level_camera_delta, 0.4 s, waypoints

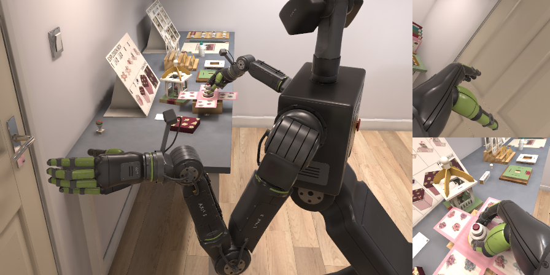R 6 683 1747, -64 75 -16, -16 7 98, 33, tips 15 22 124, 23 66 125, 6 73 125, -10 43 56, -22 42 50. L -264 426 721, -93 8 36, 37 27 89, 96, tips 15 12 123, 21 -106 124, 4 -106 125, -13 -107 122, -28 -104 102. Base. Camera 773, 0 47 88, 100 1 0

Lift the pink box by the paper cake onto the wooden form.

R500511508498498501485t500513498i499498499m500490497r500500500l501499501 L500500500500500500500 B500500500
